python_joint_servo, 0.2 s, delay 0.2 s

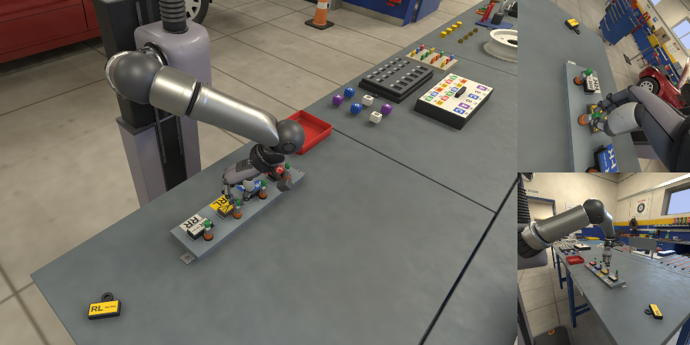R joints 121 25 47 88 124 103 3, 452 -158 924, 0 0 -100, -74 -67 0, 4, tips 14 29 104, 20 46 105, 6 45 105, -9 36 47. Torso joints 714. Base. Camera 852 -548 1524, -49 55 -68, 72 69 4
arm.servo_j([2.118, 0.437, 0.815, 1.537, 2.161, 1.792, 0.052])
arm.gripper.move(0.004)
arm.move_thumb(0.014, 0.029, 0.104)
arm.move_index(0.020, 0.046, 0.105)
arm.move_middle(0.006, 0.045, 0.105)
arm.move_ring(-0.009, 0.036, 0.047)
torso.move(0.714)
base.move(0.000, 0.000, 0.000)

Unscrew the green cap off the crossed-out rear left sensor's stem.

arm.servo_j([2.267, 0.516, 0.795, 1.952, 1.678, 1.592, -0.549])
arm.gripper.move(0.000)
arm.move_thumb(0.013, 0.040, 0.100)
arm.move_index(0.019, 0.040, 0.102)
arm.move_middle(0.005, 0.040, 0.103)
